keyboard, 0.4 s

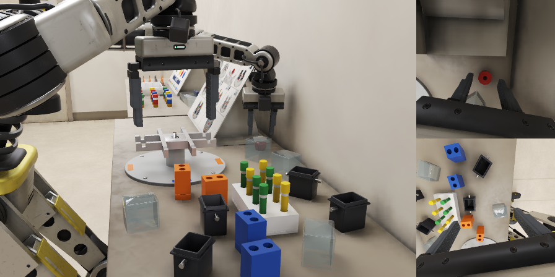R -51 147 643, 0 100 0, -92 0 -39, 110. L 151 308 1153, -1 98 19, 100 1 0, 50. Base. Camera 367, 0 28 96, 100 0 0

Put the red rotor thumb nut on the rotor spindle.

L> d1 f8 w1 q1
